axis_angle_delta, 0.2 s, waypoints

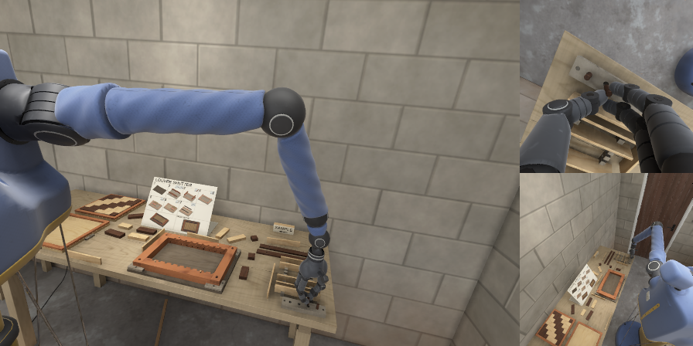R 75 -1019 62, -1 1 -100, -11 99 1, 0, tips 0 -9 176, 15 14 178, -15 4 176. Base. Camera -637 -641 790, 94 -18 -29, -16 -98 9

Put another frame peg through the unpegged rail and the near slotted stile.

position: 1.4 3.3 0.9; rotation: 0.42 0.91 0.02 0.3; thumb: 0.0 0.8 -0.4; index: 0.0 -1.0 -0.4; middle: 0.0 -0.2 -0.1
base: 0.0 0.0 0.0
